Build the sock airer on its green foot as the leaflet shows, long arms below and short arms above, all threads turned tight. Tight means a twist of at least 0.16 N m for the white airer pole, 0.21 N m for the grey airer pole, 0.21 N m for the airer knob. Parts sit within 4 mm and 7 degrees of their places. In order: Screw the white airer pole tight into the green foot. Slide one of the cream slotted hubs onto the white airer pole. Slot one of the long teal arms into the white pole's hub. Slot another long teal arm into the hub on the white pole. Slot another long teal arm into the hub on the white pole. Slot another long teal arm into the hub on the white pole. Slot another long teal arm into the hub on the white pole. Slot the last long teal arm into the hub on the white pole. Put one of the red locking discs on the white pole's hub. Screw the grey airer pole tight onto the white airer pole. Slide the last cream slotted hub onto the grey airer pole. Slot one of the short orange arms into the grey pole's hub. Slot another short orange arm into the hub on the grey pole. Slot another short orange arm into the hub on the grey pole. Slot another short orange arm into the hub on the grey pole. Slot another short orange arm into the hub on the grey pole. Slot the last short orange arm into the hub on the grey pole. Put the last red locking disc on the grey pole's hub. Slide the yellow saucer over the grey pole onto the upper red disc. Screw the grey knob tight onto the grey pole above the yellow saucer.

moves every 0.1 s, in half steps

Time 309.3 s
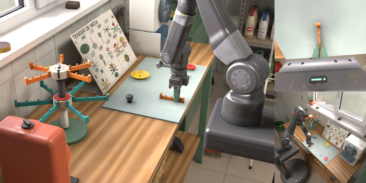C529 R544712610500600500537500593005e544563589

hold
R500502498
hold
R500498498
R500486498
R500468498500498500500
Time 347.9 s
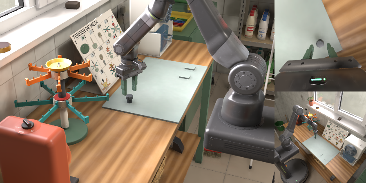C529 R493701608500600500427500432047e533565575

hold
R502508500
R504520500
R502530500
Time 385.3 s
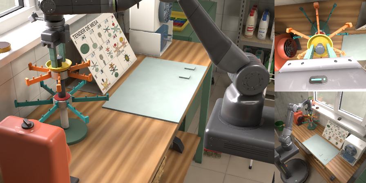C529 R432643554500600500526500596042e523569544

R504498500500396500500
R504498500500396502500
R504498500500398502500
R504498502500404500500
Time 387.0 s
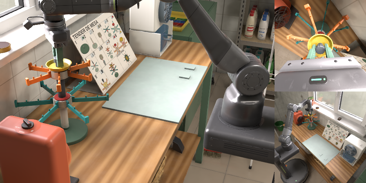C529 R432643554500600500465500594030e524569544

R502498502500604500500
R504498502500604500500
R504498502500604500500
R502498502500604500500
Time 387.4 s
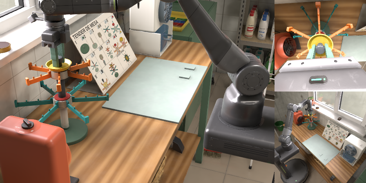C529 R432643554500600500541500591030e524569544

R502498502500606500500
R504498502500606500500
R504498502500604500500
R504498502500604500500
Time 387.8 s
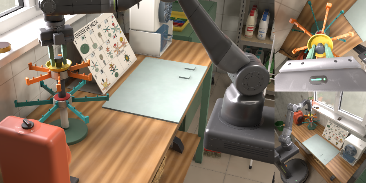C529 R432643554500600500594500534030e524569544

R504498502500606500500
R504498502500606500500
R504498502500606500500
R504498502500606500500
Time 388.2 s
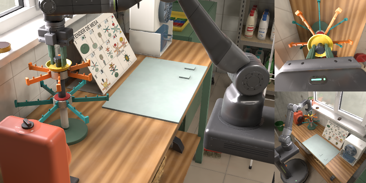C529 R432643554500600500591500458031e524569544

R504498502500604500500
R502498500500588500500
R502498500500568500500
R502498500500546502500
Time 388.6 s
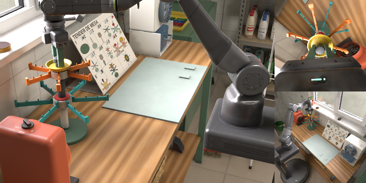C529 R432643554501600500548500412031e523569544

R502498502500532502500
R502498502500522500500
R502498502500514500500
R502498502500510500500
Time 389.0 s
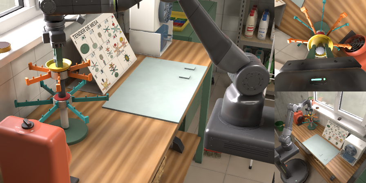C529 R432643554500600500534500406031e524569544

R502498502500508500500
hold
hold
R502498502500502502520
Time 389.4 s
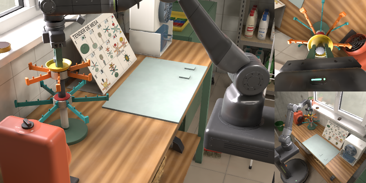C529 R432643554500600500531500405030e523569544

hold
R502498502500502500500
hold
hold
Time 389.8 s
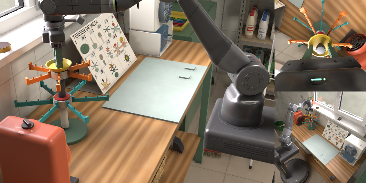C529 R432643555500600500530500405050e523569544

hold
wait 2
R502486500
R504472500
R508458500500498500500
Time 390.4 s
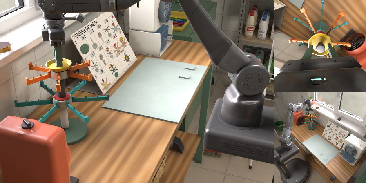C529 R432640554500600500530500405050e524569544

R514452500500492500530
R528458500500480500500
R546468500500466500500
R568480500500450500500
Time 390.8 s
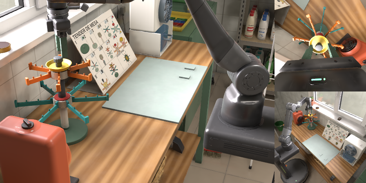C529 R438632554500600500544500410062e530564544

R588488498500434500500
R604492498500420500500
R614496498500414500500
R614498498500412500500
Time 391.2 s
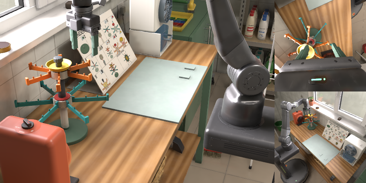C529 R459630553500600500586501449080e550551545

R608498496500416498500
R590498496500430498500
R570498498500446498500
R548498500500462498500
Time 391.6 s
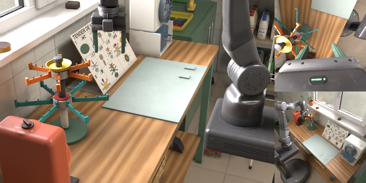C529 R479630553500600500600500500080e567544546

R530498500500478500500
R514500500500490500500
hold
hold
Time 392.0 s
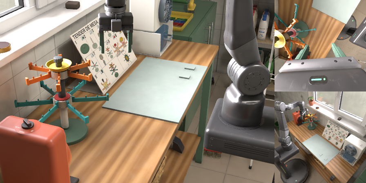C529 R482630553500600500599500511080e571543546

hold
hold
hold
R502498500
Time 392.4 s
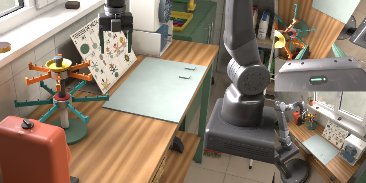C529 R482630553500600500599500510080e571543546

hold
hold
hold
hold
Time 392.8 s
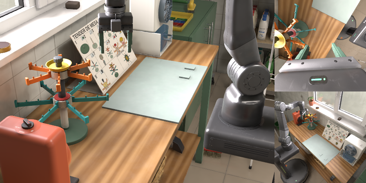C529 R482630553500600500599500510080e571543546

done
